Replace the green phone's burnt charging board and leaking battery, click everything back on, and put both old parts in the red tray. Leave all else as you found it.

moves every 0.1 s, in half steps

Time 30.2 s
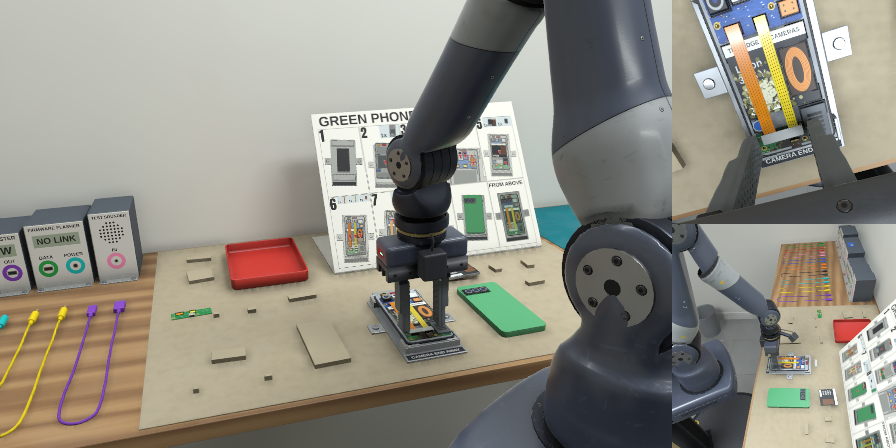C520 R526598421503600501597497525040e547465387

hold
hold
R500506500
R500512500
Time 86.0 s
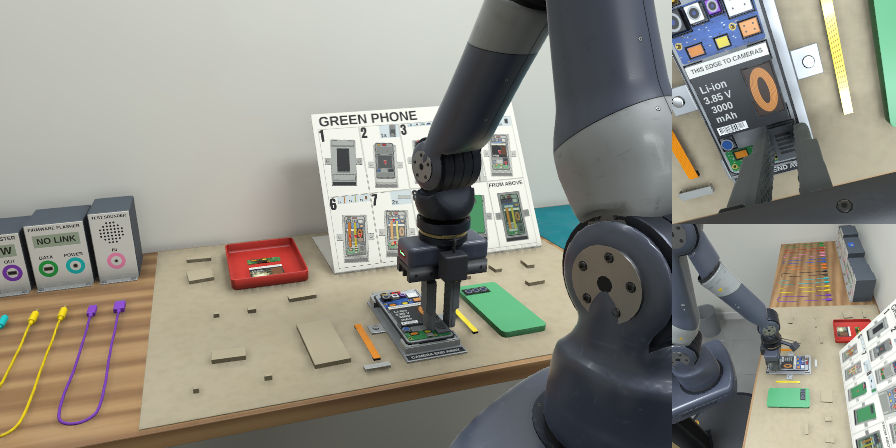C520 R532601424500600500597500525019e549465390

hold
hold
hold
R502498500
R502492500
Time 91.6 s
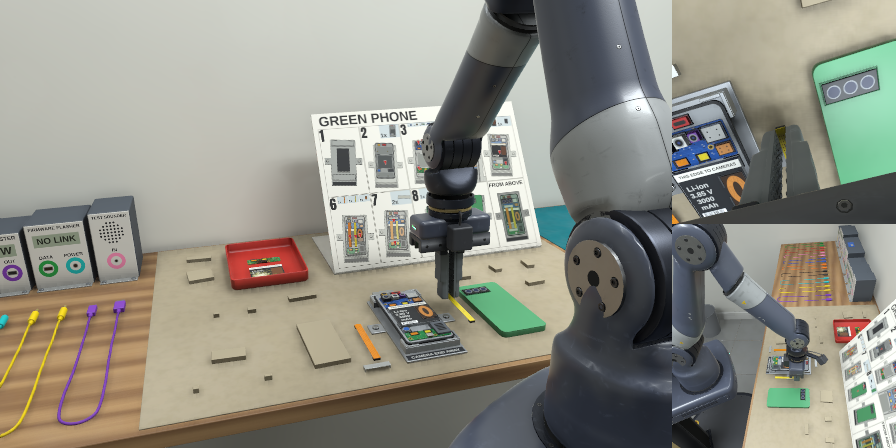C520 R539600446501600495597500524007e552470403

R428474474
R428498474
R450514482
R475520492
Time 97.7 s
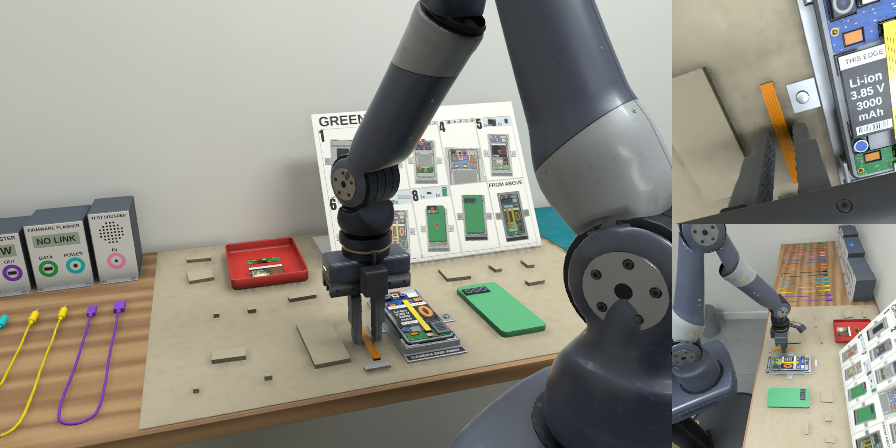C520 R507605423500600500597500525018e534471393

hold
R502500500
R502500500500500502497
hold
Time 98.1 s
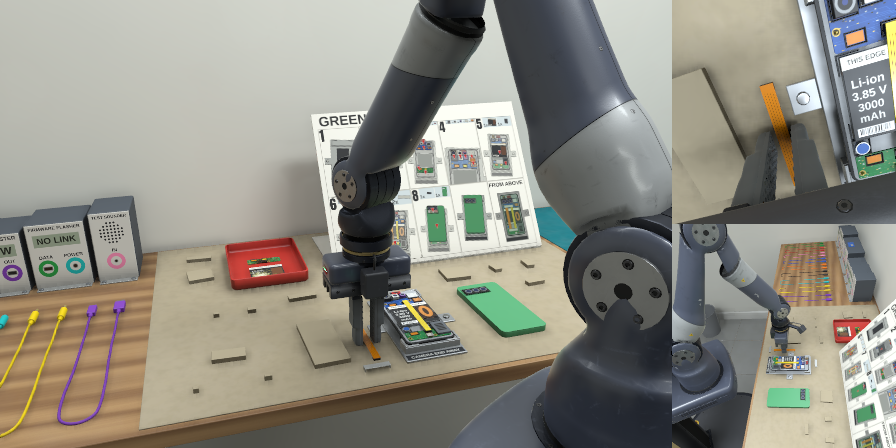C520 R507605423499600500597500525015e534471393

R502498500500500500497
hold
R500500500500500500497
hold
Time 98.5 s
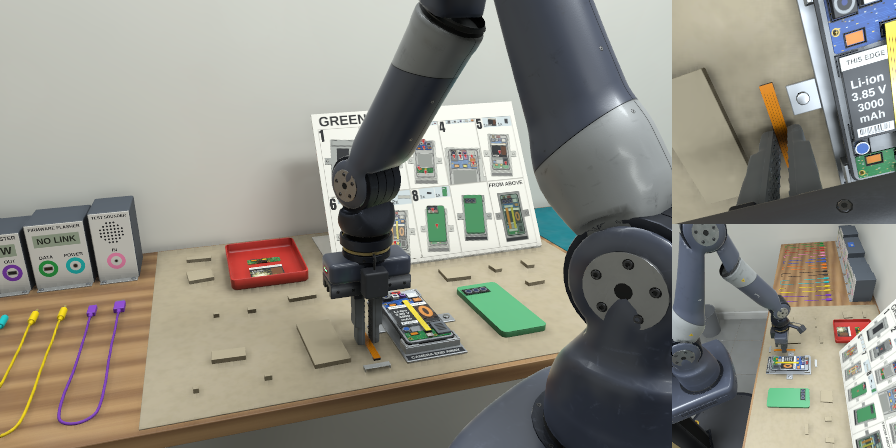C520 R507605423500600500597500525010e534471393

R502500500500500500497
hold
hold
hold
R502484500
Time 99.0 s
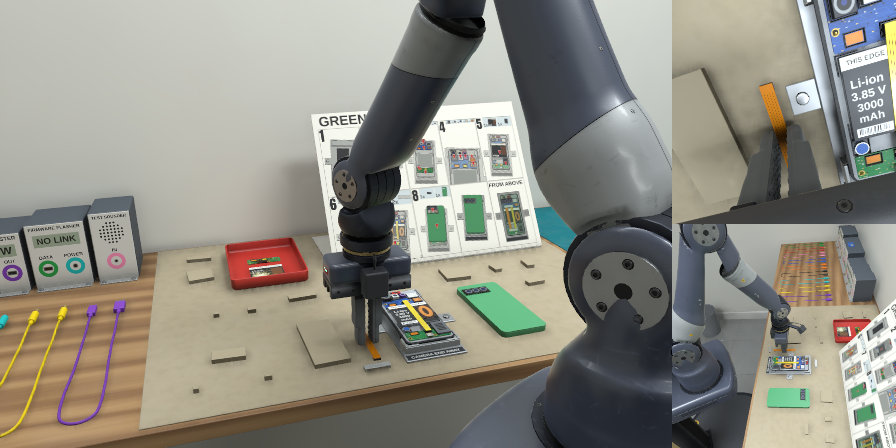C520 R507605423500600500597500525009e534471393

R506470502
R523458514
R544456524
R557474531
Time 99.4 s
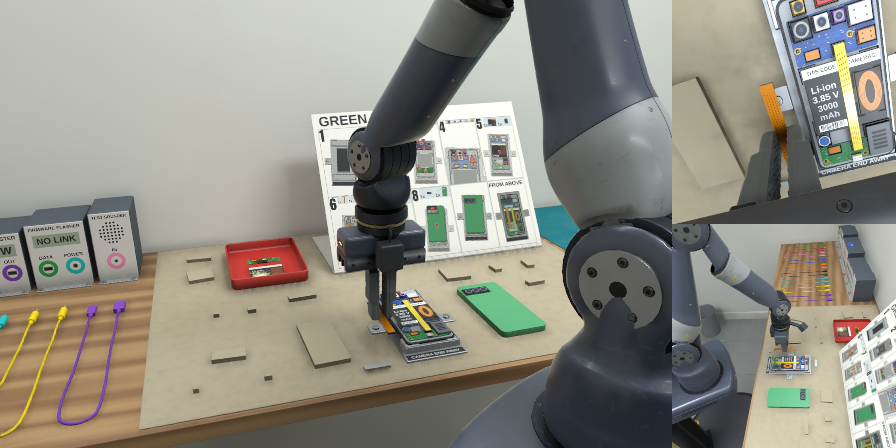C520 R513597427499600500597500525009e541467389

R557498531
R540514523
R519520510
R506514503
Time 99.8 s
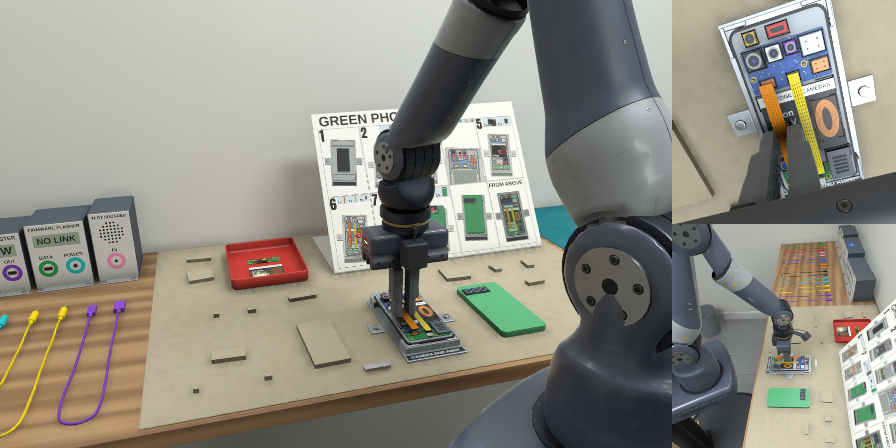C520 R521600431500600500597500525009e544467393

hold
hold
R500502500
R500504500
hold
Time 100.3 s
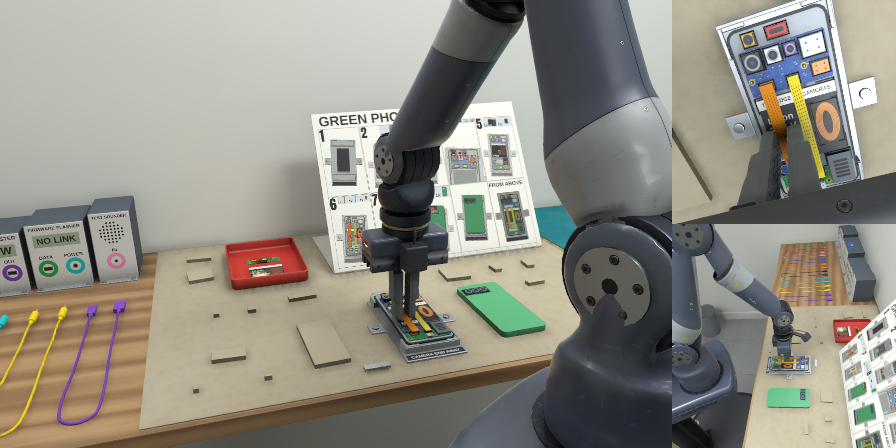C520 R521600431500600500597500525009e544468394

hold
hold
R500500500500502500500
hold
hold
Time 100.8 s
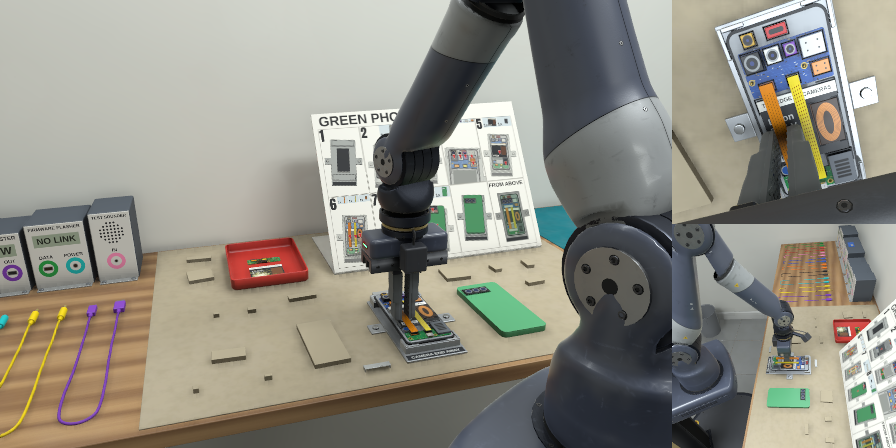C520 R520600431500600500597500525009e543468394

R502498500500500502503
hold
R500498498
R500496498
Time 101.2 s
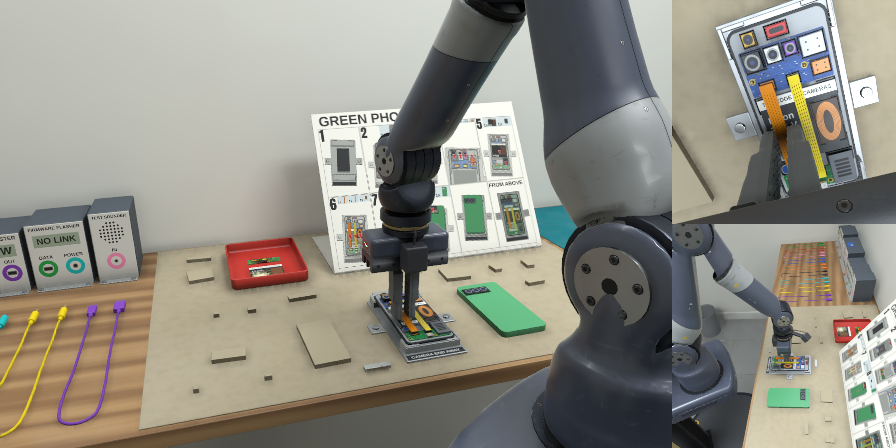C520 R520600431499600500597501525009e544468394

R502492500
R510494503
R516498505500500498500
hold
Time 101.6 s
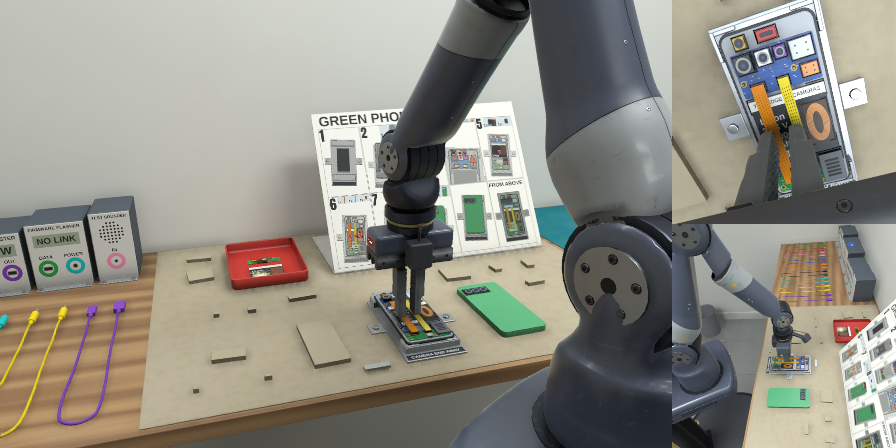C520 R523599431500600500597500525012e545467393

R504500500
R502500500500498500497
hold
hold
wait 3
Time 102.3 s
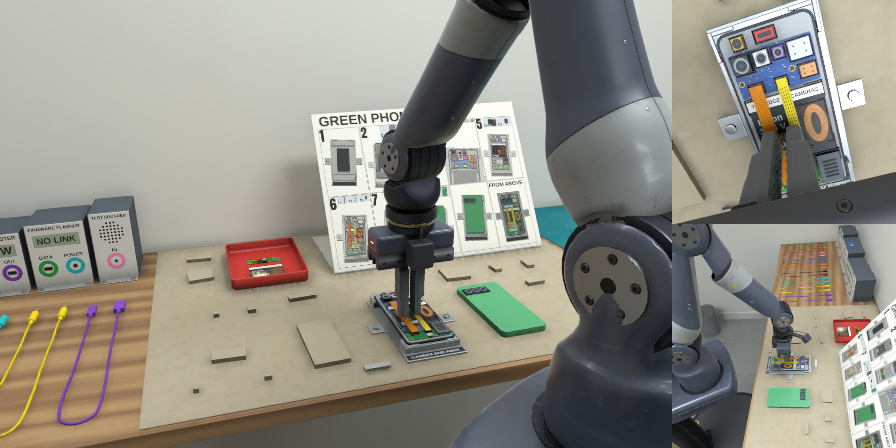C520 R523599431500600500597500525008e545467393

R500510498
R500520498
R502516500
R502516500
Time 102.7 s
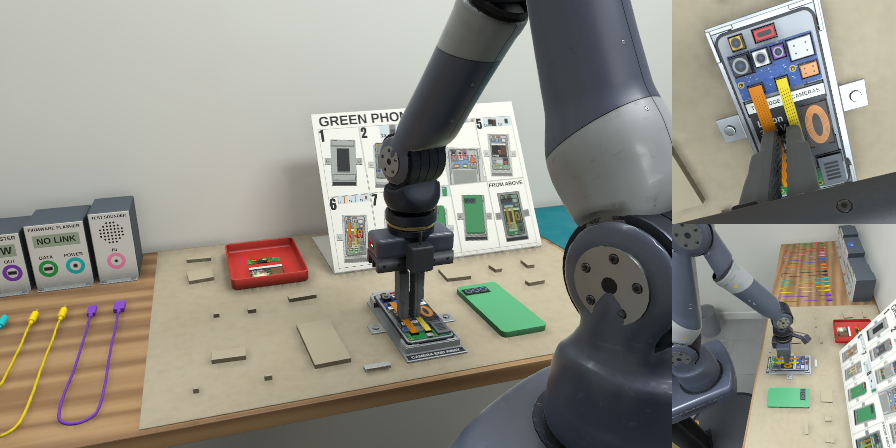C520 R523600431500600501597500525007e544468394

hold
hold
R502502500
R500488504
R492476531
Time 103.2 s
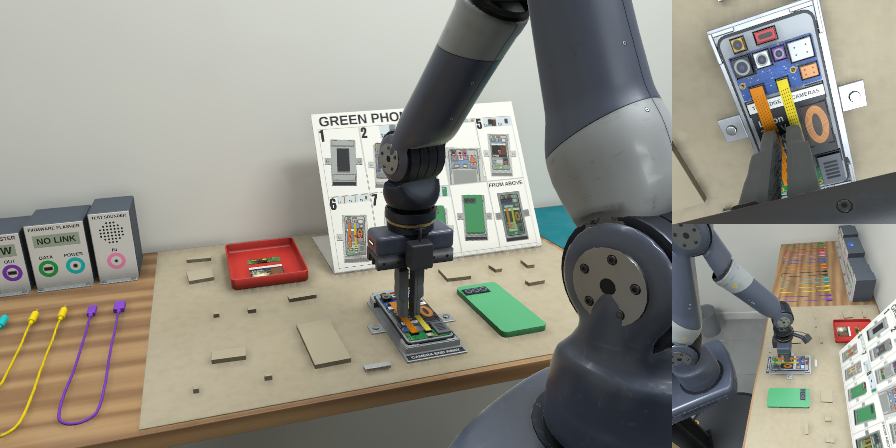C520 R522599432500600500597500525008e545468394

R485472559500500500535
R480482578
R479494586
R479506586
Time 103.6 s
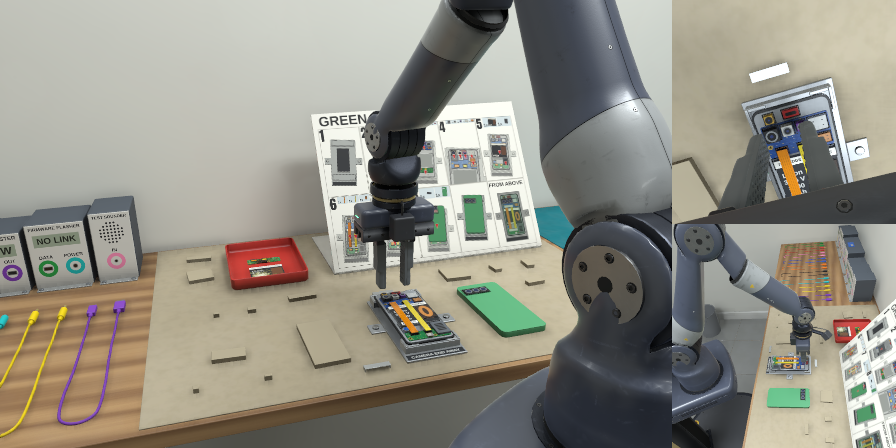C520 R518596450500600500597500525033e544471400

R482516578
R488526551
R494532521
R498520504
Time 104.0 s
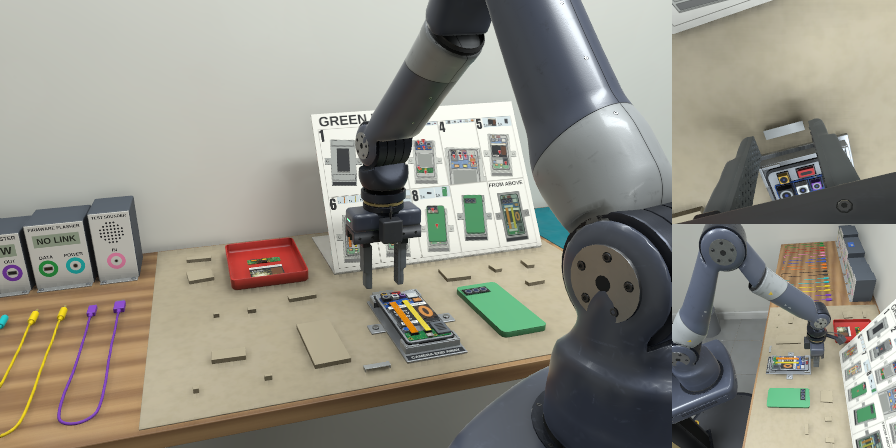C520 R516602459500600500597500525043e540478409

hold
hold
hold
R502508498
R502516498
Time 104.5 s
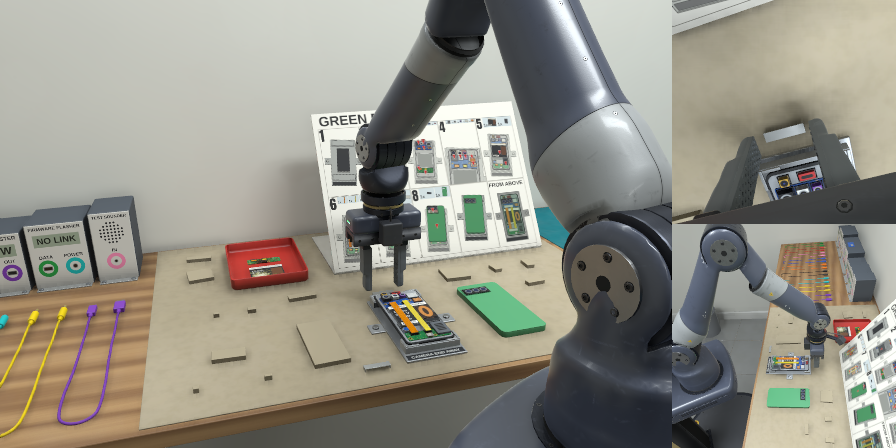C520 R516603459500600500597500525043e540478410

R502516500
R502508500
R502504500
hold
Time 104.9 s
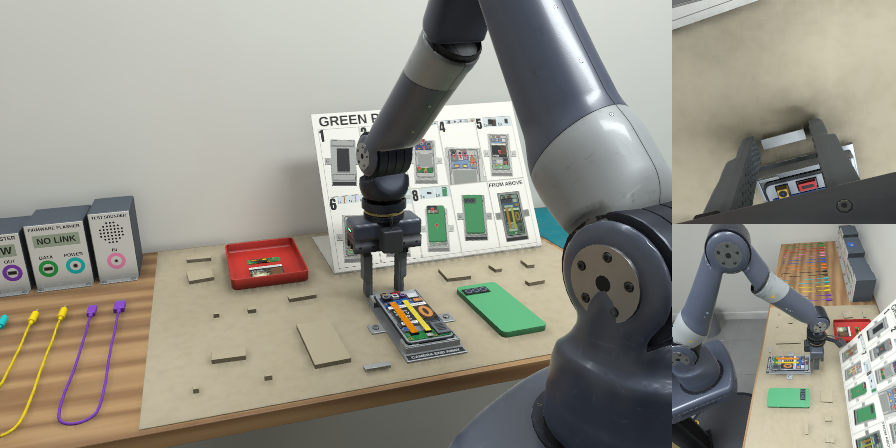C520 R516605459500600500597500525043e539479412

hold
R500498498500500500497
hold
R500500498500500500497
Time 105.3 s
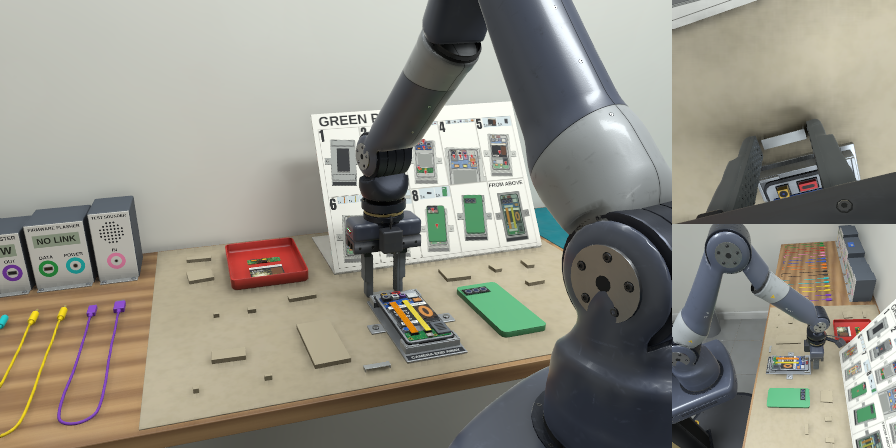C520 R516605459500600500597500525040e539479412

R502500500
R502498500500500500497
hold
R500500500500500502497
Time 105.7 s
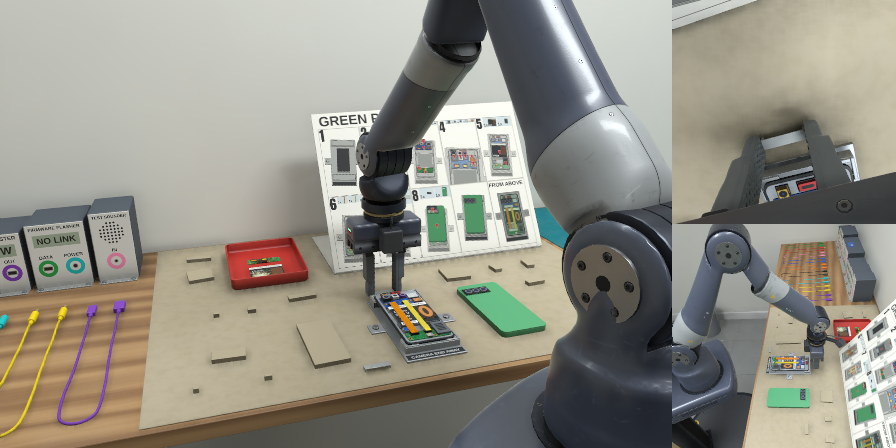C520 R516605459500600500597500525035e539479412

hold
hold
R502498498
hold
hold
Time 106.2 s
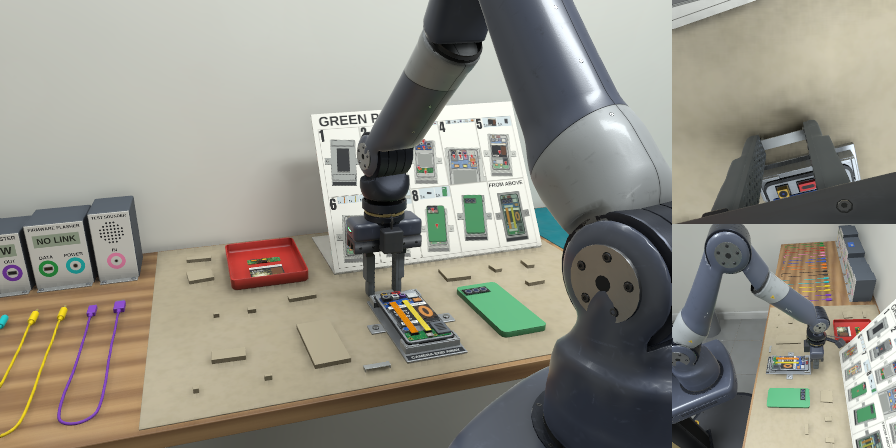C520 R516605459499600500597501525035e539479412

hold
R502484498
R503468494
R510456471
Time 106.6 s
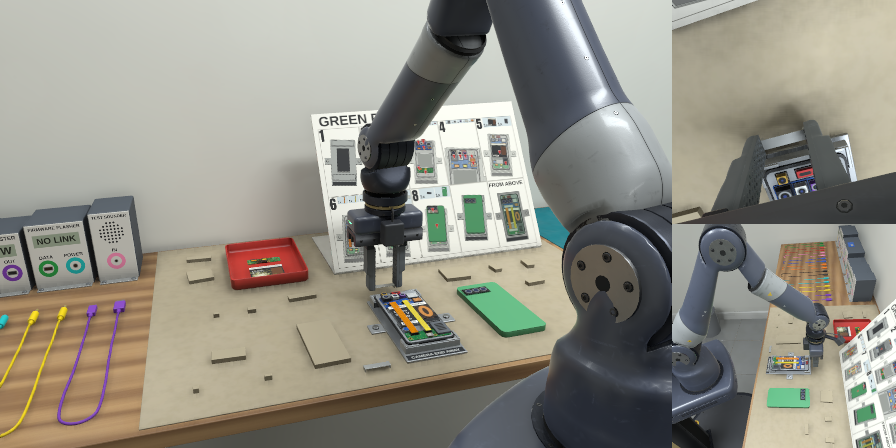C520 R516601458499600500597501525035e540477410

R516454445
R520474428
R520500428
R512514451
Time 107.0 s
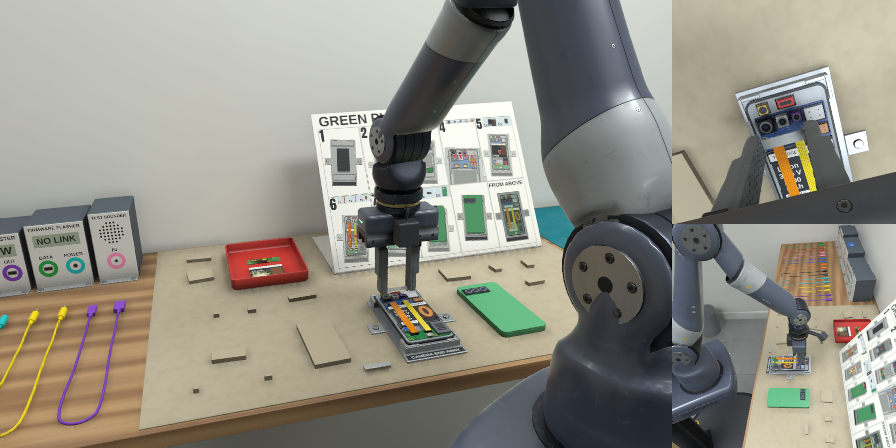C520 R520597445499600500597501525035e544470399

R506520477
R503514492
R502504498
hold
hold
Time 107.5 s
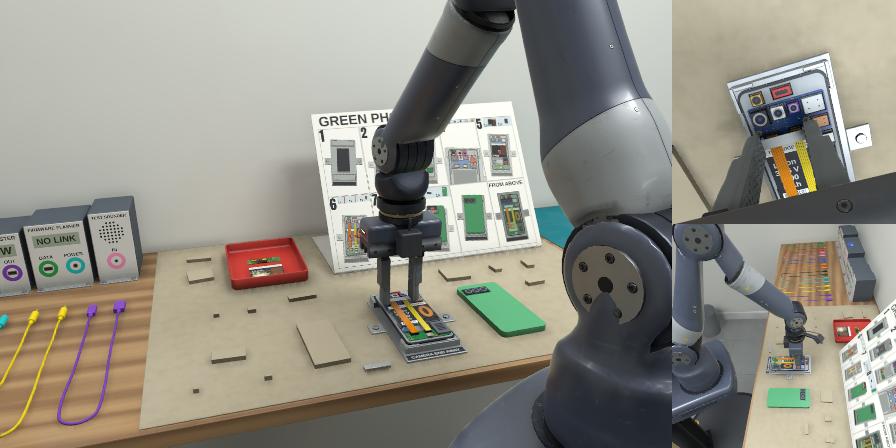C520 R520600442499600500597501525035e544470399

R502502500
R502506500498500500500
hold
hold
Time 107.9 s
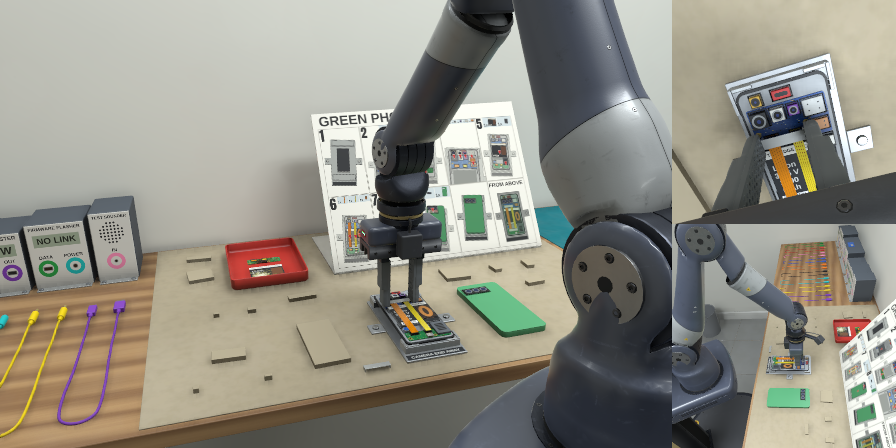C520 R520601442499600499597501525035e543471400

hold
R500500500
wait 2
R500500500500500500504
hold
R502498498
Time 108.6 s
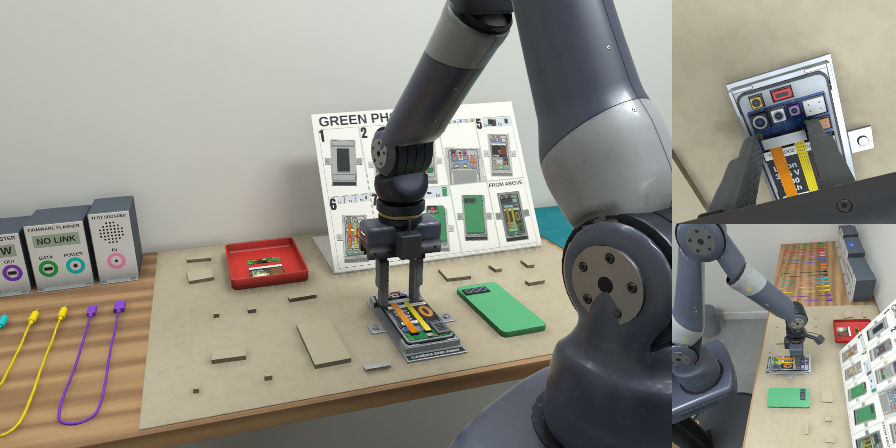C520 R520601442499600499597501525039e543471400

R502492498
R502488500
hold
R500498500502500500500
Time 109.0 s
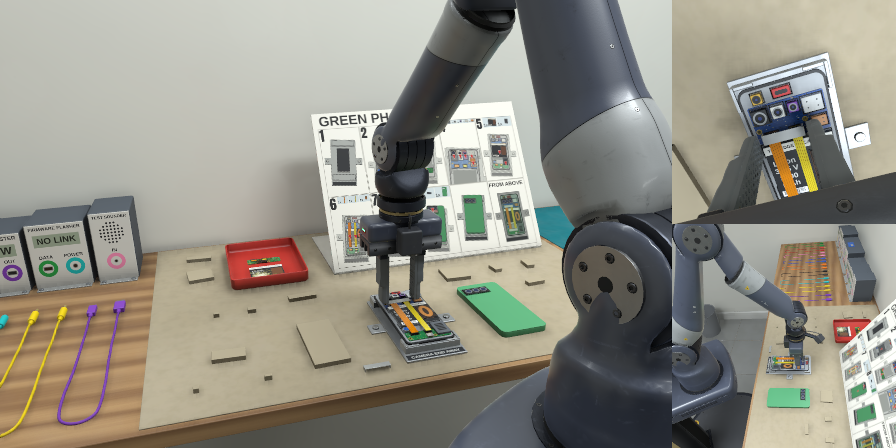C520 R520599442499600499597501525039e544470399

R500500500502500500481
hold
hold
hold
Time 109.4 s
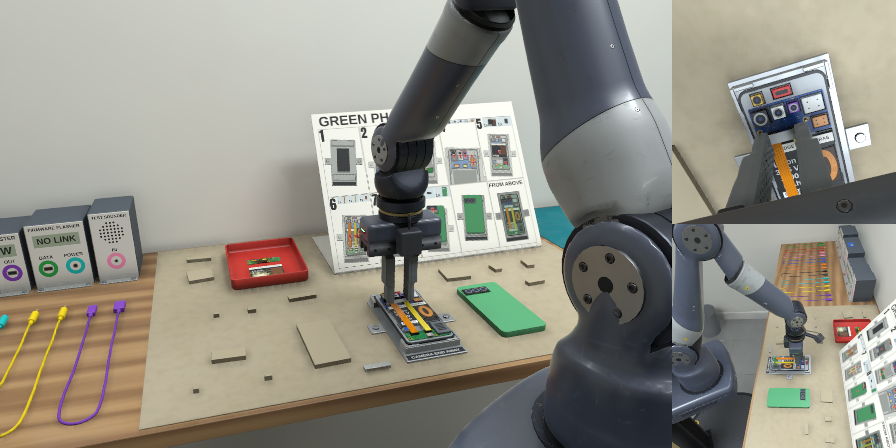C520 R520599442500600500597500525020e544470399

R500502500
R500512500
R502520498
R502516498
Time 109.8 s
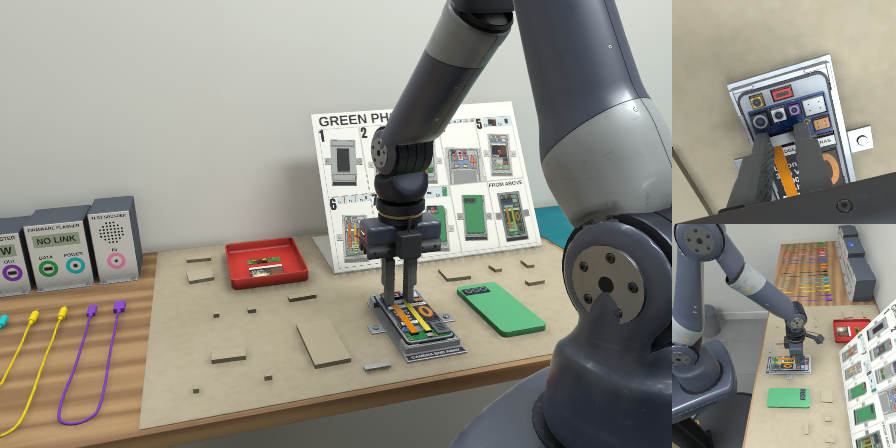C520 R520600442499600500597501525020e543471400

hold
hold
R502498498
R499482490
R488474457
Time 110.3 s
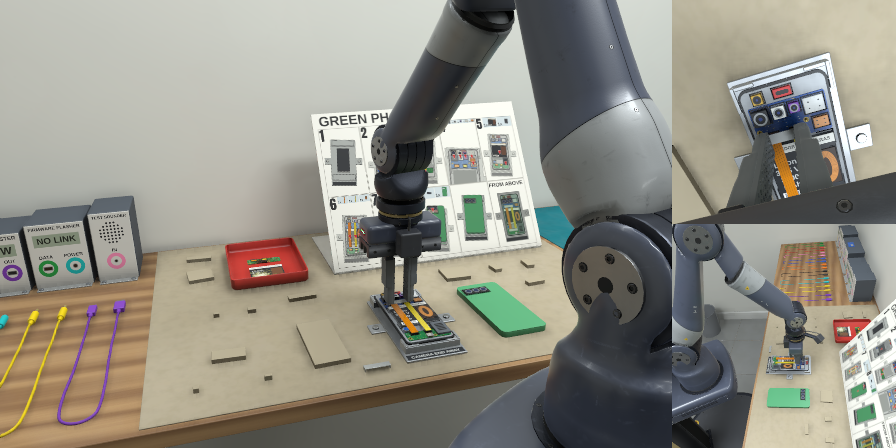C520 R520599441500600500597500525020e544470398

R477478420500500500523
R472488402
R472498400
R470504398
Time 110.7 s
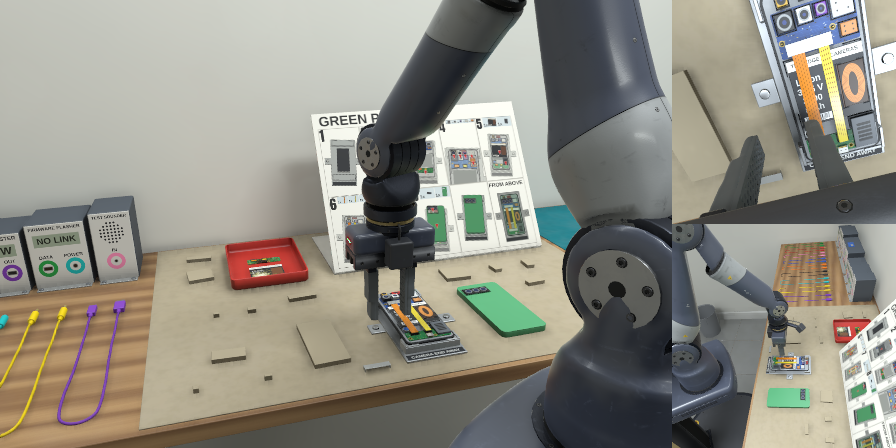C520 R514596421500600500597500525041e543465386

R472512406
R483526435
R491534469
R497524490
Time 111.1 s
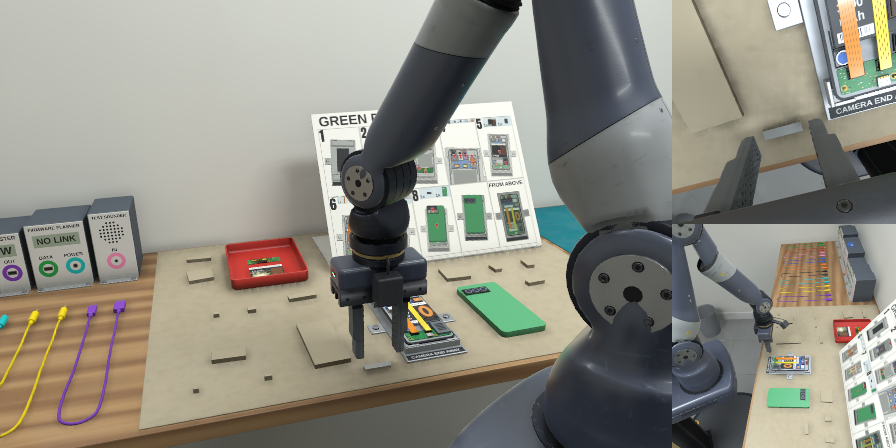C520 R509601407500600500597500525043e538466383

R500508498
hold
hold
R500508500
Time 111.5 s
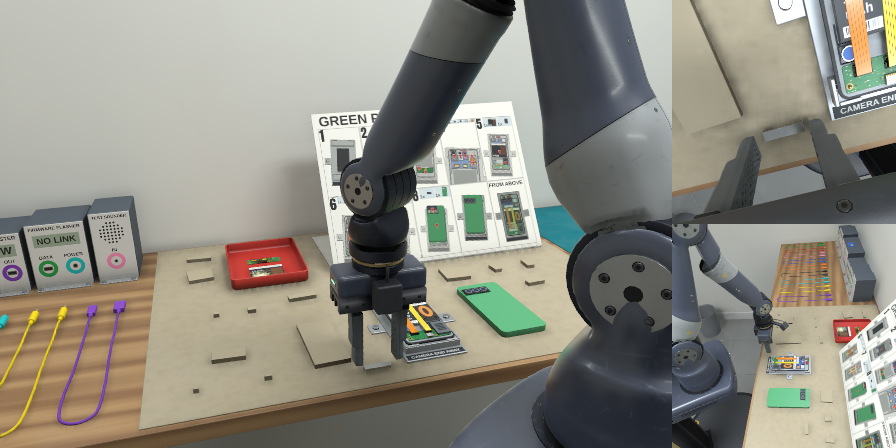C520 R509602407500600500597500525043e537466383

R500516502
R500516502500502500500
R502510500
hold
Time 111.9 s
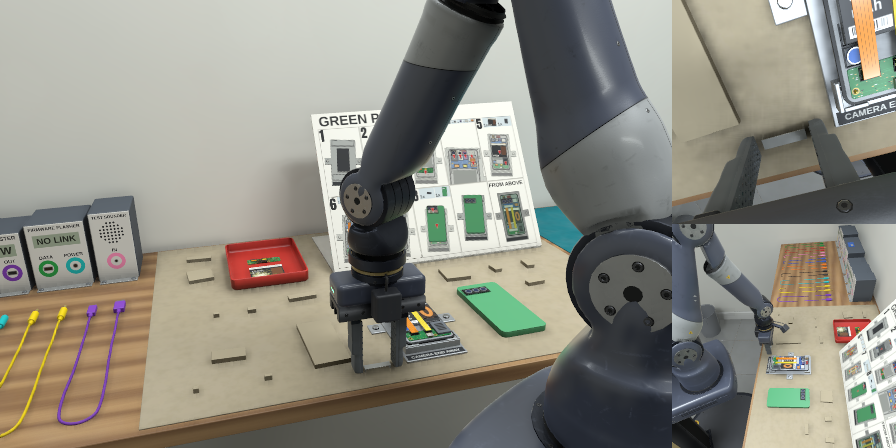C520 R509605407500600500597500524043e534468386

hold
R500500502500500500497
hold
R502500500500500500497
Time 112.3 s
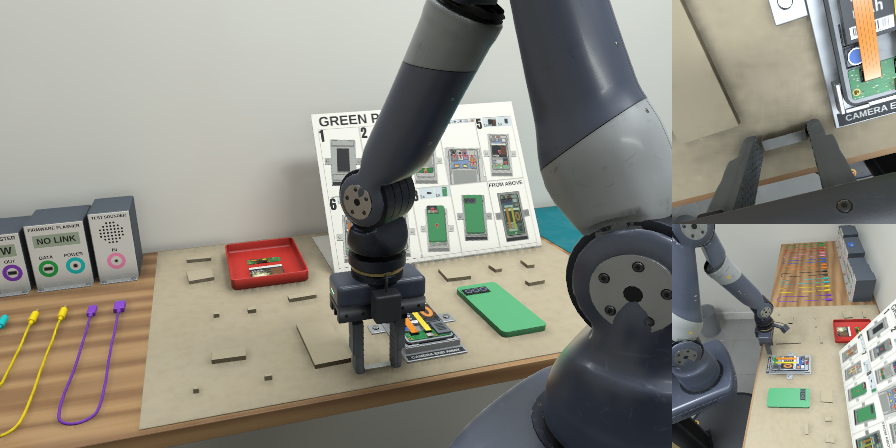C520 R509605407500600500597500524040e534468386

R502498500500500500497
R500498500500500500497
R500500500500500500497
R502500500500500500497
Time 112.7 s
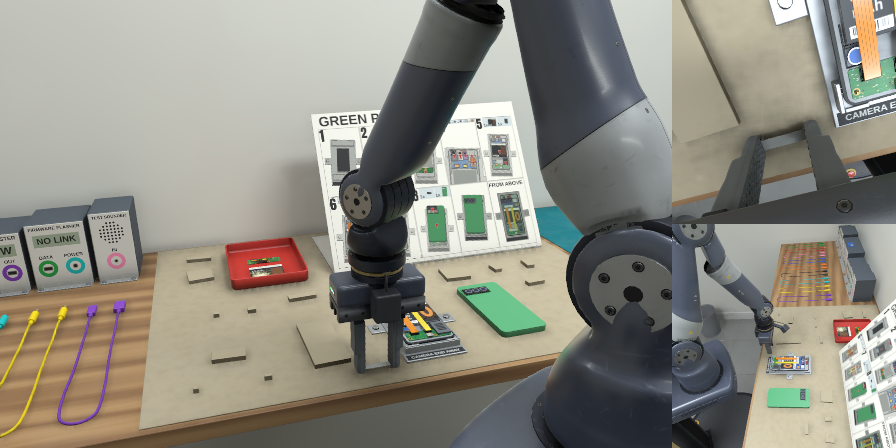C520 R509605407500600500597500524035e534468386

hold
hold
hold
R502482500
R506464505
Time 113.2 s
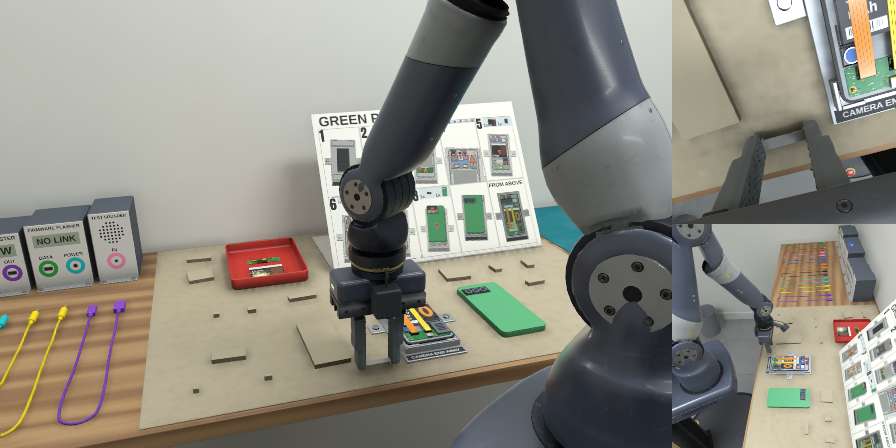C520 R509603407500600500597500524035e536467385

R530456524
R554460544
R567478555
R565500555
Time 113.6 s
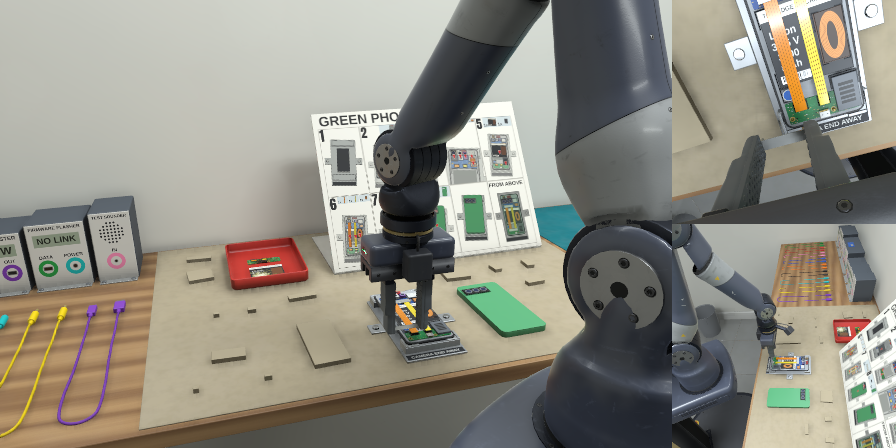C520 R521596417499600500597501524035e546464383

R543516539
R522522520
R509514507
hold
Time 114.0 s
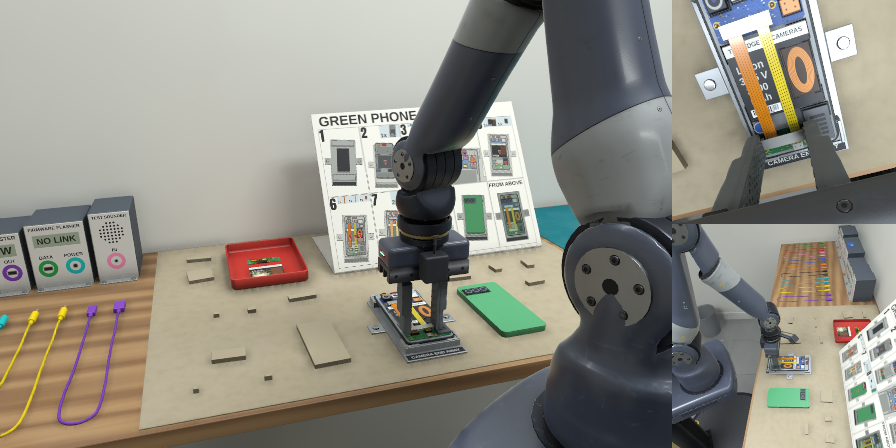C520 R526599421500600500597500524035e547465388

hold
R500504500
R500506500
R502504500
hold
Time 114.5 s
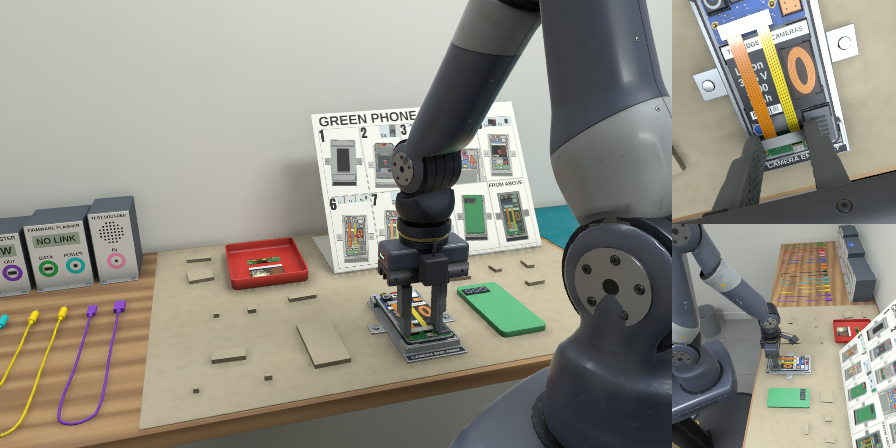C520 R526600421500600500597500524035e546465389

hold
R500500500
hold
R500500500498498500500
R500500500498498500504
R502500500500500500500
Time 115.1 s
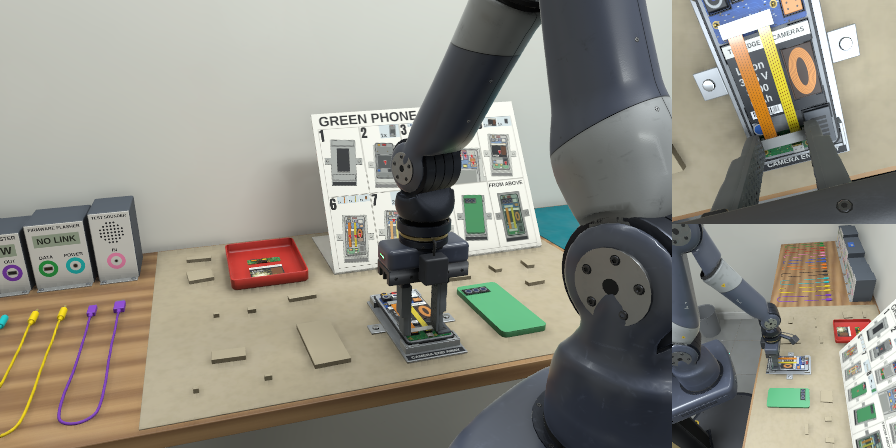C520 R525600421500600499597500525039e546466389

hold
hold
R500498500
R500492500
R502490500
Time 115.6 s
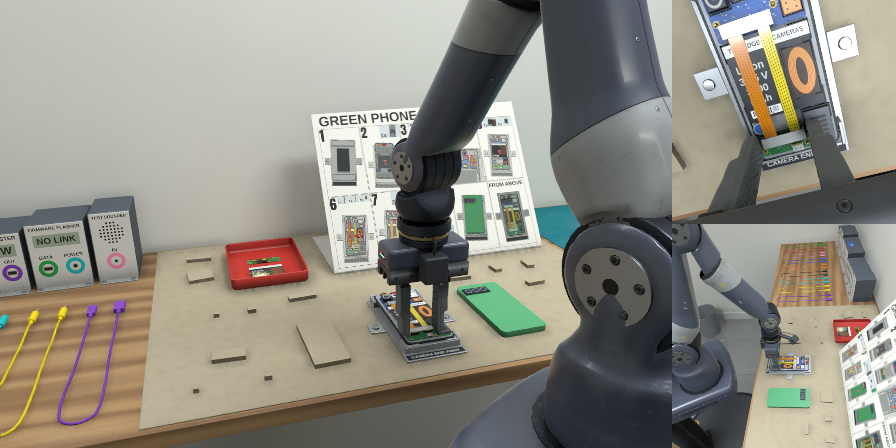C520 R525600421500600499597500525039e547465388

R502496500502500500500
hold
R500500500
hold
R500500500500500500481
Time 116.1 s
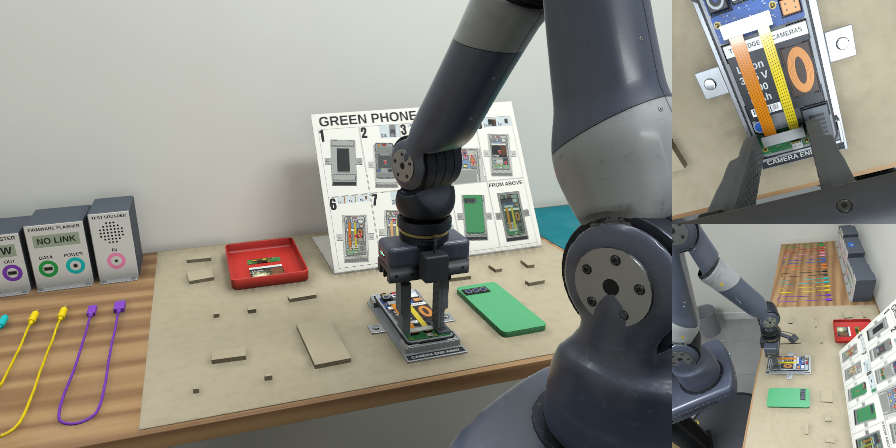C520 R526599421500600500597500525039e547465388

hold
hold
R502498500
hold
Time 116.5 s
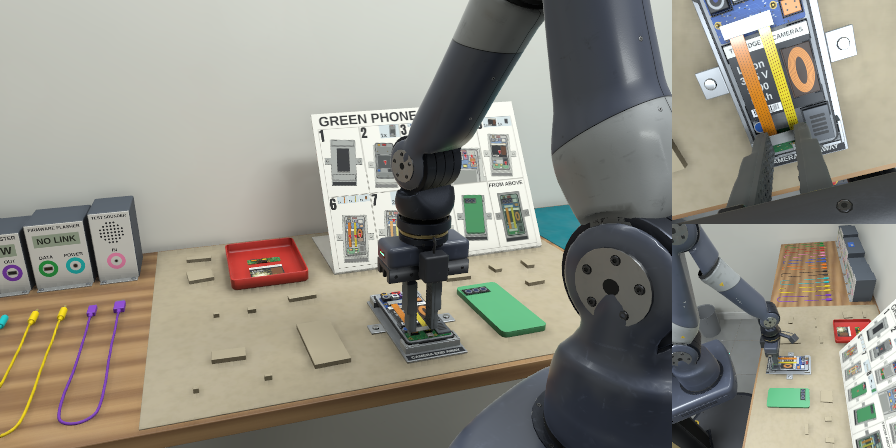C520 R526599421500600500597500525020e547465388

hold
R500506500
R500518500
R502520500
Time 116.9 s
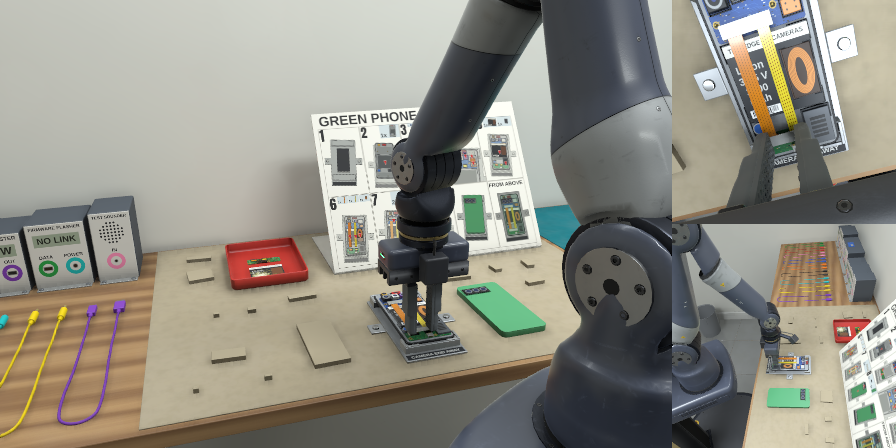C520 R526600421500600500597500525020e546465389

hold
hold
R500502500
R504490504
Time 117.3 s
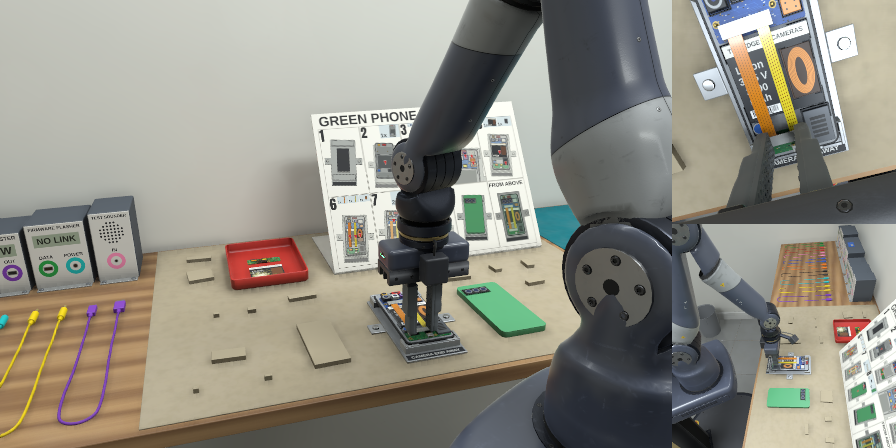C520 R526600421500600500597500525020e546465388

R528478518
R555474536500500502540
R570484548500500502540
R577494554500500500540
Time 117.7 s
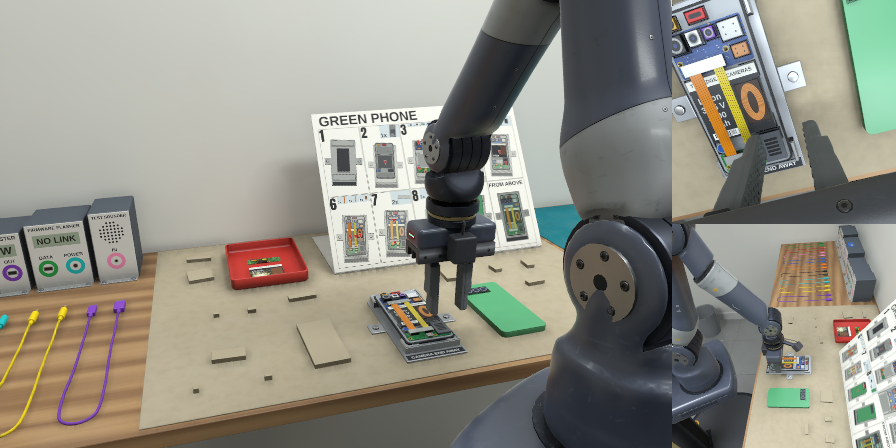C520 R538596429499600500597501525038e553464388

R579500556500500498540
R576500552500500498538
R574504552
R570512548
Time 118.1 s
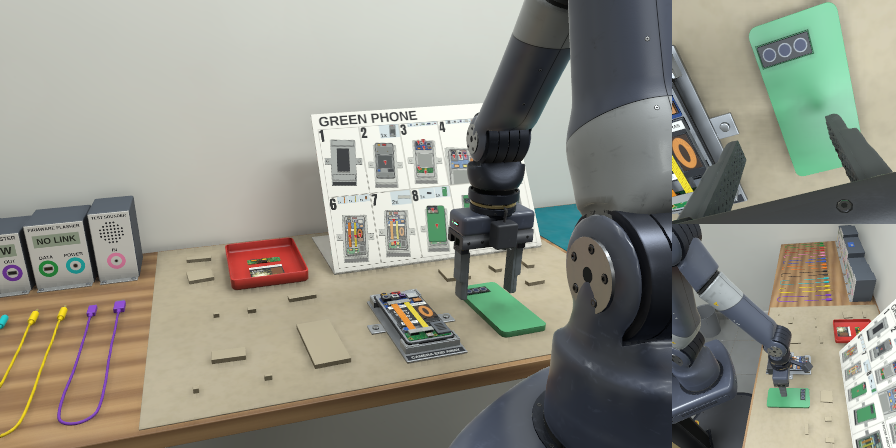C520 R554597440499600499597501525074e560466394

R547522534
R523530516
R508520505
R502506502
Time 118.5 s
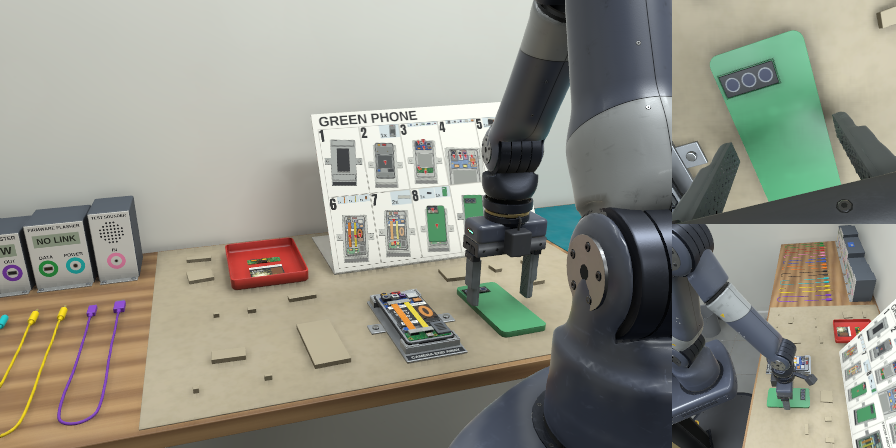C520 R559601444500600500597500525080e562469402

hold
hold
hold
R500510498
R500520498502498500500
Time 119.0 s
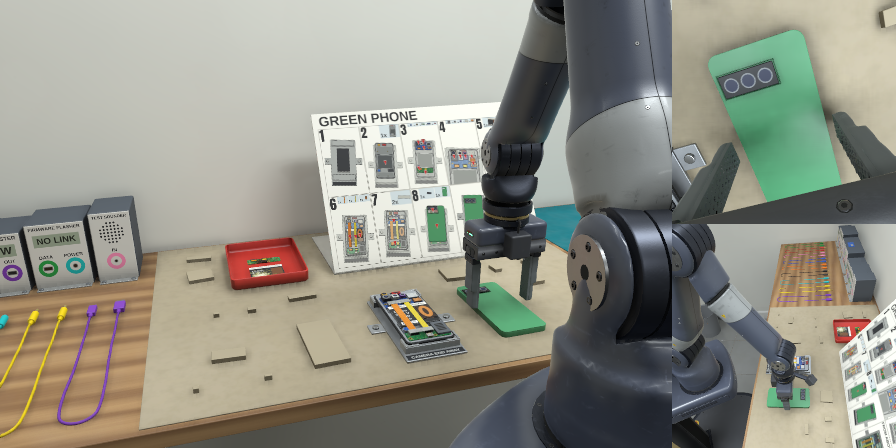C520 R559603444500600500597500525080e562469402

R500518500
R500512500
hold
hold
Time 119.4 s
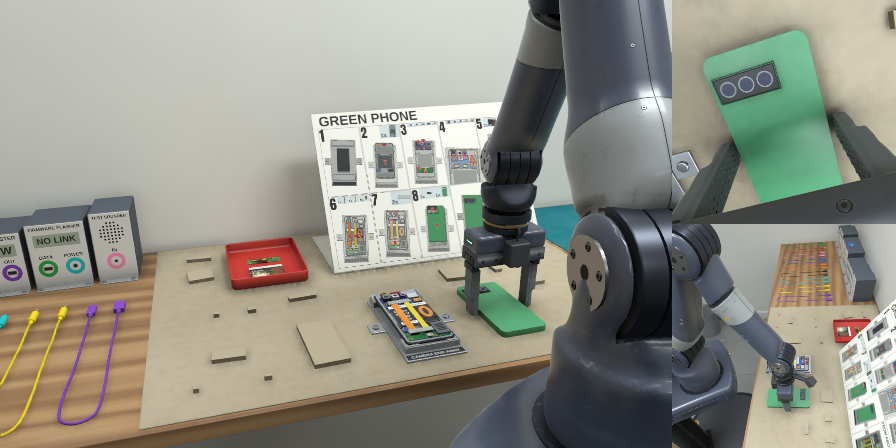C520 R559605444500600500597500526080e562471405

R500500500500500500497
hold
R500500498500500500497
R500498498500500500497
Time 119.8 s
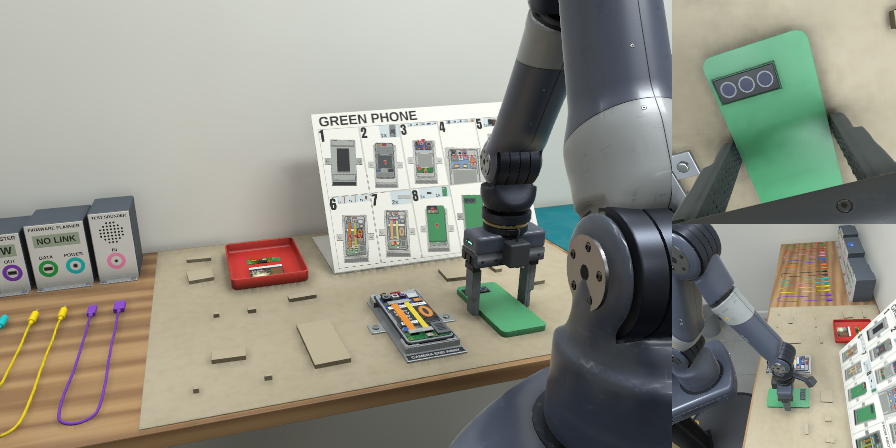C520 R559605444500600500597500526074e562471405

hold
R502500500500500500497
hold
R500500500500500500497
R500500500
hold
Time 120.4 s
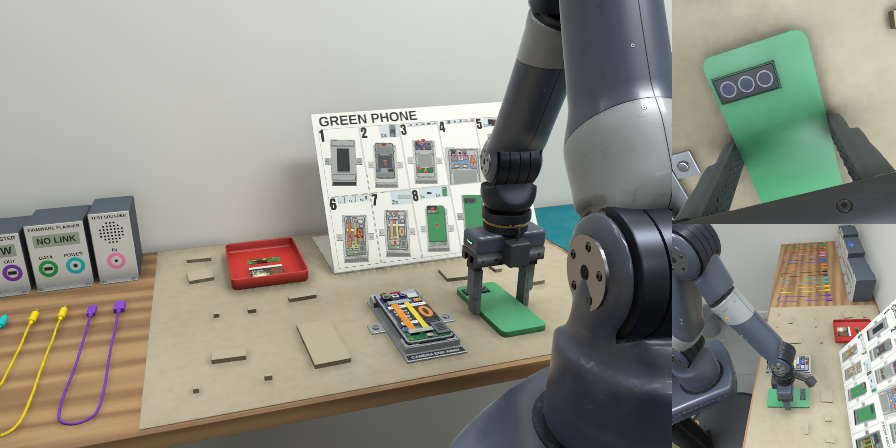C520 R559605444500600500597500526071e562471405

hold
hold
R500484500
R496468498
R475454492
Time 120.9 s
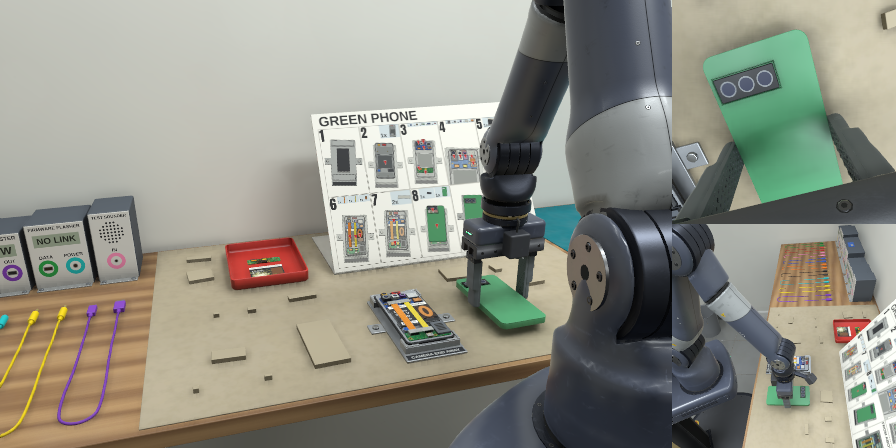C520 R559602444500600500597500526071e562469402

R453450486
R430466480
R416488475500502500500
R408500473
